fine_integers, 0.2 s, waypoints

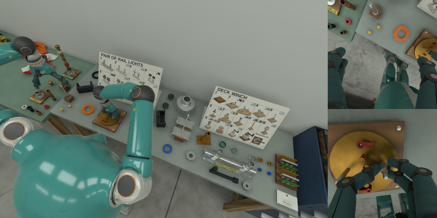R 379 107 49, 5 -10 -99, 0 -100 10, 8, tips 0 -12 145, 12 17 146, -12 10 146. L 316 385 267, 1 0 -100, 47 -88 0, 126, tips 0 75 145, 12 -74 147, -12 -74 147. Base. Camera -29 -316 954, 54 14 -83, 37 -92 9
37912,10735,4857,30420,32,700,833,0,-1174,14502,1152,1694,14612,-1152,1045,14597,31584,38480,26698,30471,7573,179,12610,0,7514,14545,1151,-7406,14654,-1151,-7406,14654,0,0,0

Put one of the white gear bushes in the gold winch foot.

37957,10743,4837,30424,31,688,946,0,-1274,14502,1152,1894,14612,-1152,1245,14597,35059,40005,26898,29236,11491,181,12610,0,7514,14545,1152,-7406,14654,-1151,-7406,14654,-8,-3,0
